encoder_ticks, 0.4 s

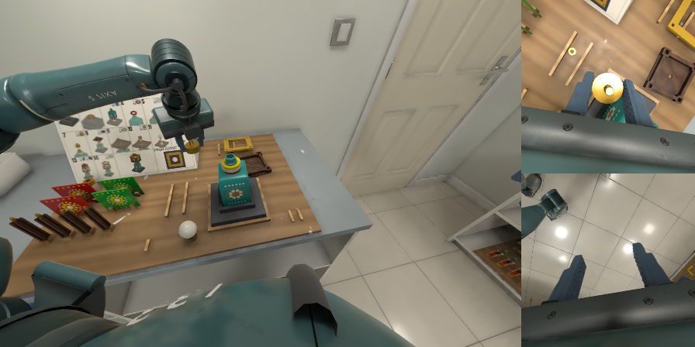R joints 107 73 -78 108 -75 114 -23, 379 -361 271, 0 1 -100, 88 -47 0, 63. L joints 103 55 -88 116 -101 104 102, 455 278 217, 29 28 -91, 71 -71 0, 37. Torso joints 321. Base. Head 12 43. Camera 111 17 474, 72 15 -68, 21 -98 0
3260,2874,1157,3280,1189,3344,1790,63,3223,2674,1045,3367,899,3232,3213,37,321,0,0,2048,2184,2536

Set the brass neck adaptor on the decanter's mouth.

3259,2875,1156,3282,1188,3341,1790,63,3371,2443,906,3267,1078,3245,3560,0,323,0,0,2048,2184,2536
